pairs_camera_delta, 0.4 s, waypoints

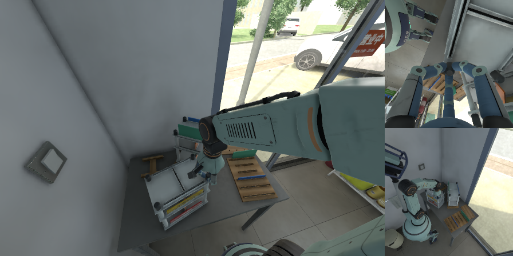R 62 191 509, -1 77 64, -24 -63 74, 13, tips 0 -13 145, 13 8 145, -14 8 145. Base. Camera 747, 0 -76 -65

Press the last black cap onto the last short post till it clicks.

position x=+0 y=+15 z=+14 rotation rx=+0.1 ry=+0.0 rz=+0.0 grip=-4 thumb thumb_x=+0 thumb_y=+21 thumb_z=-13 index index_x=-26 index_y=-14 index_z=-18 middle middle_x=+27 middle_y=-16 middle_z=-20
